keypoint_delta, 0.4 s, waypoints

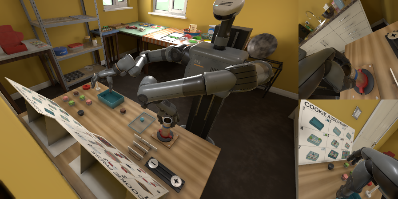R -272 479 714, -31 94 -14, -95 -31 -1, 86, tips 16 -5 124, 28 97 125, 6 98 125, -13 40 67. L 101 537 494, 0 100 1, -97 0 24, 36, tips 17 -21 123, 26 -73 124, 6 -74 124, -13 -41 59. Base. Camera 647, 1 62 79, 100 -2 0

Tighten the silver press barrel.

R500500500504501501495498501t500499500i500500500m500501500r500500500 L498502501536500521464500475t502477494i499513497m500514496r500499499
